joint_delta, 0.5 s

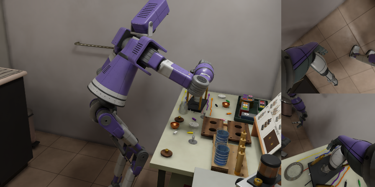R joints 83 50 -59 112 91 -68 -33, 441 -96 905, -1 1 -100, 9 100 0, 65, tips 15 7 125, 23 87 126, 6 87 125, -10 40 66. L joints -4 24 13 63 43 -59 19, 17 365 485, -53 -61 -59, -30 -52 80, 96, tips 15 12 123, 21 -106 124, 4 -106 125, -13 -107 122. Torso joints 408. Base. Camera -553 -1482 1512, 38 85 -37, 92 -39 5

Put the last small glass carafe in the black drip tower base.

R496535520517621396282501t500500500i500500500m500500500r500500500 B500500500
